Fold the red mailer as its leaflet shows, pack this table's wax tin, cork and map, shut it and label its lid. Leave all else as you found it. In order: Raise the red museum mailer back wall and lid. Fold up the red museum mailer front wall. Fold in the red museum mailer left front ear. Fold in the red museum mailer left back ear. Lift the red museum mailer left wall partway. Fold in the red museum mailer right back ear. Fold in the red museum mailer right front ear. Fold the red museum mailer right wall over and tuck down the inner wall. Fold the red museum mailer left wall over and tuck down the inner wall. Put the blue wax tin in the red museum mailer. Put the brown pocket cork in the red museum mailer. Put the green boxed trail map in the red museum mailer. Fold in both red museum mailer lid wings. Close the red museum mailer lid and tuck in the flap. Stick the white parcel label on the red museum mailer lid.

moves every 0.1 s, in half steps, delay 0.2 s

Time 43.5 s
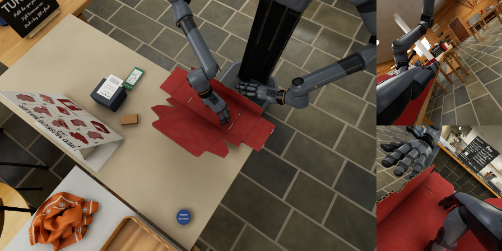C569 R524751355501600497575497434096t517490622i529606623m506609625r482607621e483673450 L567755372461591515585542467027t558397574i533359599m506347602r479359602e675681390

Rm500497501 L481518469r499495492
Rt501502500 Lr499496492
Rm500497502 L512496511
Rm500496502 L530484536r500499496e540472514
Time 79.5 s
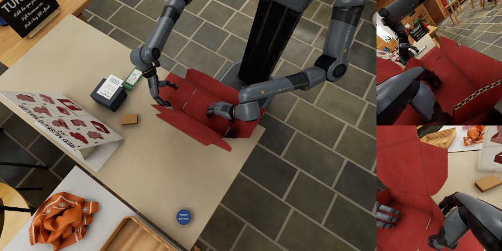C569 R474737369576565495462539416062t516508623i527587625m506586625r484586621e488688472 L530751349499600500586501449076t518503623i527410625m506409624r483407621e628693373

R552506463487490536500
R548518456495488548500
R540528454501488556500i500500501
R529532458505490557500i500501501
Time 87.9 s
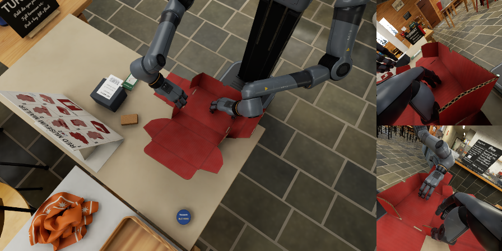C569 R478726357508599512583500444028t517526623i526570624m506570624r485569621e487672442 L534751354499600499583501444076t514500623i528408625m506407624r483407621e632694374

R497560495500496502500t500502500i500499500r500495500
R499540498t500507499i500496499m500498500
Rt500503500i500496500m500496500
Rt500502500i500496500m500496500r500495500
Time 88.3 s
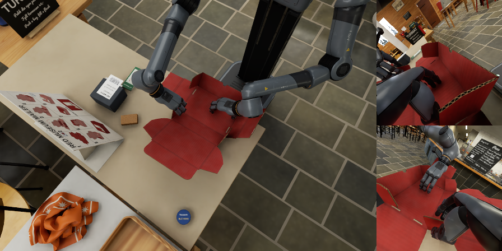C569 R478737356508599512584500446024t517528623i525568624m506569624r486566621e492669436 L534751354499600499583501444076t514500623i528408625m506407624r483407621e632694374

Rt500501501m500496501r500495500
Ri500496501m500496501r500495500
Rt500502500i500496500m500495500r500494500
Rt500504500i500495500m500494499r500495500
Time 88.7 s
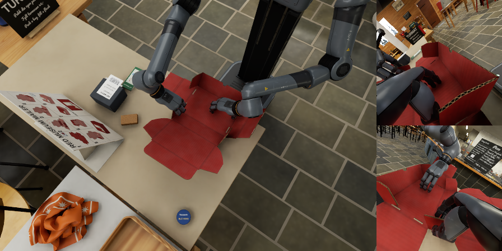C569 R478737356507599512584500446016t517531624i525563625m506563625r486560621e492670436 L534751354499600499583501444076t514500623i528408625m506407624r483407621e632694374

Rt500504500i499494500m500494500r500494500
Rm500495500r500494500
Rt500504500i499494500m500495500
Rt500502500i499494500m500494500r500499499
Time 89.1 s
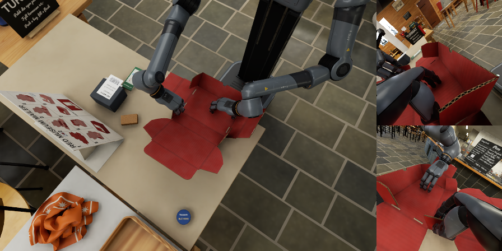C569 R478737356507599512584500446006t517534624i524557625m506557625r487553622e492670436 L534751354499600499583501444076t514500623i528408625m506407624r483407621e632694374

Rt500503499i500497499m500499499r500498499
Rt501509497i500496498m500499499r500497499
Rt501514495i500494497m500498498r500497499
Rt501514495i500494497r500496498
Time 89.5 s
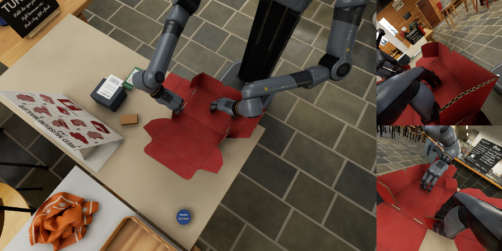C569 R478737356507599512584500446000t517536623i524552624m506554624r487554622e492670436 L534751354499600499583501444076t514500623i528408625m506407624r483407621e632694374

R499504498498500500500t501514495i499493497m500496498r500495498
R502504507490500506500t501513496
R508502516481500512500r500496498
R514504526473500516500
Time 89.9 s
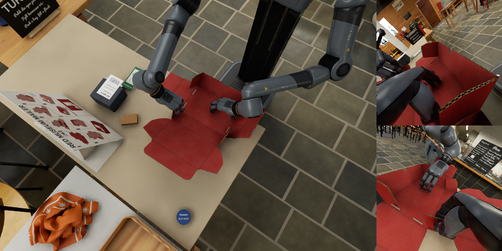C569 R478737357504600507584500447000t517538623i524552624m506553624r487553622e491673440 L534751354499600499583501444076t514500623i528408625m506407624r483407621e632694374

R517508531471502520500t502513496
R519512531469502519500
R520516529469500519500
R509512514486500509500
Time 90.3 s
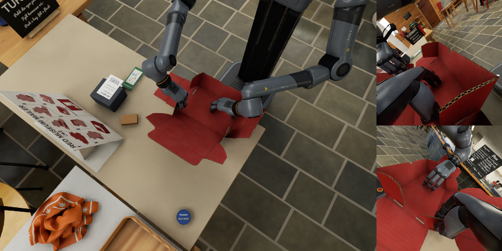C569 R482738363490598484584500446000t517537623i524552624m506553624r487553621e489686462 L534751354499600499583501444076t514500623i528408625m506407624r483407621e632694374

R495504495507502496500
R486498480519502488500
R485498476522500487500
R488498483515500489500 L500510500
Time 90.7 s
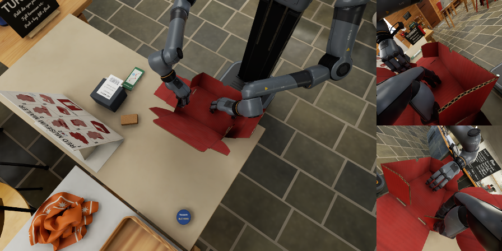C569 R482738362491599486584500446000t517537623i524552624m506553624r487554621e489687463 L534751354499600499583501444076t514500623i528408625m506407624r483407621e632694374

L492490500
R501502502502502499500 L490482500
R509502514500504500500 L492486500t501500500i500499500
R513502522500506500500 L494496499500498500500
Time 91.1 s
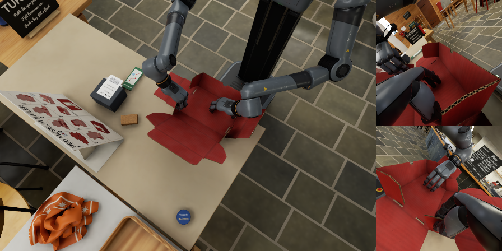C569 R481737361496600493584500446000t517538623i524552624m506553624r487553621e488684458 L533749354500600500583500444075t516499623i528408625m506407625r483407621e631693373

R515502524 L493502496500494500500
R515502522500504500500 L491506494500492500500
R516502520500504500500 L490508491500492500500
R513500515500504500500i499492497r500499500 L493508494498494500500
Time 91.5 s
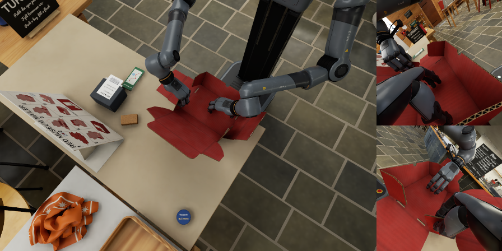C569 R484738366495600493582500443000t517538623i524553624m506553623r487551620e489687464 L531750353500600501585500448076t517499623i528407625m506407625r483407621e630693373

L496512499
L500518502
Rt502511496i499492497 L502524500
Rt501505499i500496499m500499500 L504526499
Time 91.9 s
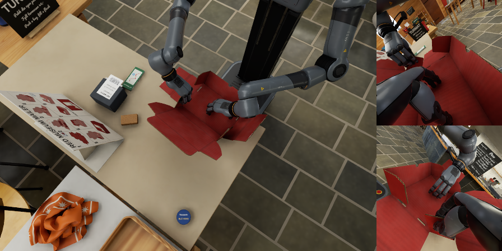C569 R485738368495600493581500442000t517538623i524553624m506553623r487551621e489688467 L530751352499600500586500450075t517500623i528407625m506409624r483407621e629694374

Rt500499500i500501500m500501500r500501500 Lm500497501
Lt500498501
Rt500499500i500502500m500502500r500502500
Rt500498500i500502500m500503500r500503500 Lm500496501
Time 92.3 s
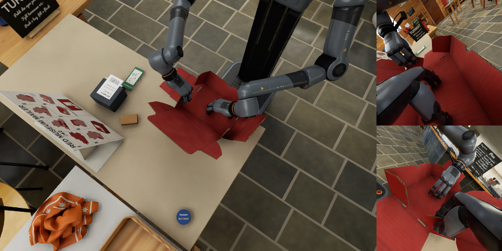C569 R486737368495600493582500442002t517536623i524554625m506554623r487552620e489688467 L529751352499600499586500450076t517500623i528407625m506409624r483407621e629694374

Rt500496500i500504500m500504500r500505500 Lt500498500
Rt500490500i501511500m500511501r499511500 Lm500495501
Rt500489500i501513500m500513501r499515500 Lt500498500m500495502
Rt500492500i501511500m500511501 Lm500495502
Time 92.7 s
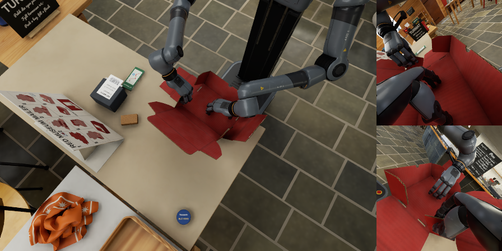C569 R486737368495600493582500442011t517532624i525559625m506559624r486558620e489688467 L529751352499600499586500449076t517500624i528407625m506409624r483407621e628694374

Lt500497500i500501500m500495502
Lm500494502
Rm500501500
Lt500497501m500494502
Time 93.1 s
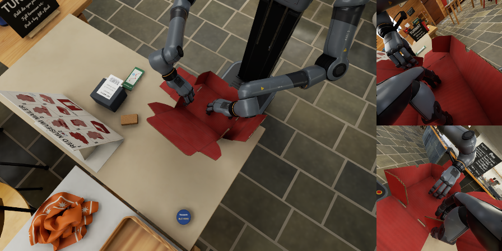C569 R486737368495600493582500442029t517524623i526570625m506569625r485570620e489688467 L530751352499600499586501449075t517500623i528408625m506408624r483407621e629694374

Rt500499500m500501500r500501500
R497490497t500494500i501506500m500506500r499507501
R495472497t500488500i501511500m500512500r499512501 Lm500493501
R495460497t500485500i501515500m500515500r499513501
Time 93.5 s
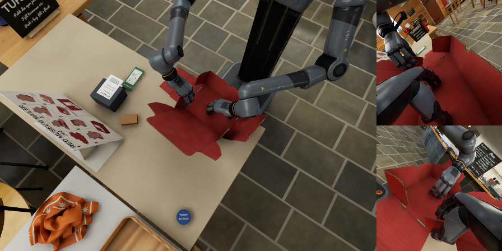C569 R486735368495600493582500442036t517521624i526573625m506573625r485573621e489688467 L530751352499600499586501450075t517499624i528408625m506408625r483407621e629694374

R494460499r499511500
R493460502 Lt500498500
R492462508 Lm500493501
R486470517497510489500
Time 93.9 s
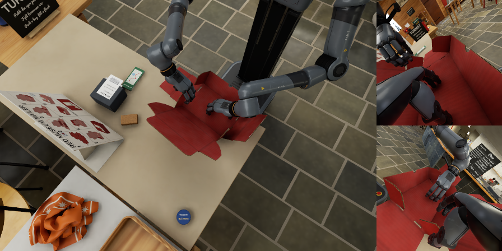C569 R485726369495600492582500442061t517508624i527586625m506586625r484586621e487686468 L530751352499600499586500449075t517499624i528408625m506408624r483407621e629694374

R480482530491522477500 Lm500492501
R478494538487532468500
R476500541487538462500 Lt500499500
R476504541487540460500
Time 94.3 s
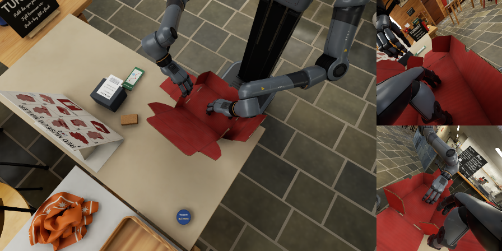C569 R482721376510598484568482429062t517508624i527586625m506586625r484587621e488689478 L530751352499600499586500449075t517499624i528408625m506408624r483407621e629694374

R476504539485540459500
R478506540485540461500
R478506542485540461500
R480506542485540461500
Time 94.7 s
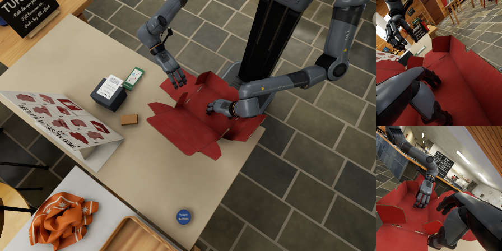C569 R478721385531589467536457417062t517508624i527586625m506586625r484587621e497695493 L530751352499600499586501449075t517499623i528408625m506408624r483407621e629694374

R480506542485538461500 Lm500492501
R485506527491528471500
R492504508 Lm500491501
hold
